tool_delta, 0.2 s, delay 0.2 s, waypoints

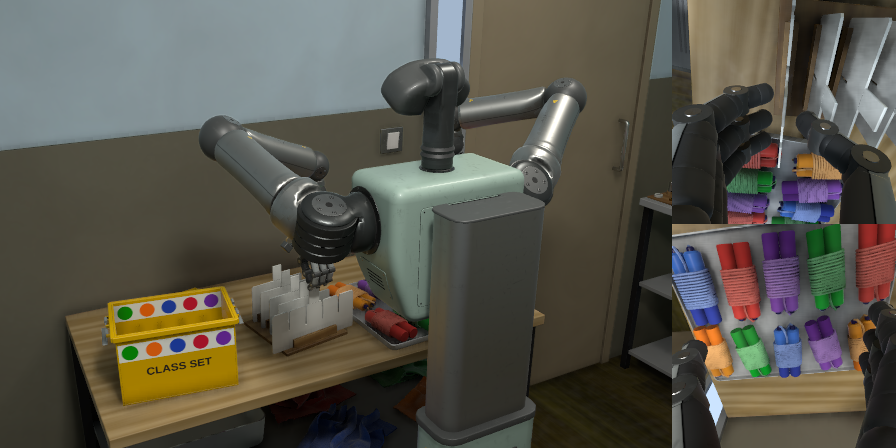R 299 687 1855, 0 100 0, -89 0 -46, 126, tips 0 -75 145, 23 74 147, 0 74 147, -23 74 147. L -62 777 1690, 1 100 0, -60 1 80, 19, tips 0 19 145, 23 -17 146, 0 -17 146, -23 -17 146. Base. Camera 963, 0 35 94, 100 1 0

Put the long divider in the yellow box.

R500500500500500500500 L500501526499499501501t500500499i500500500m500500500r500500500
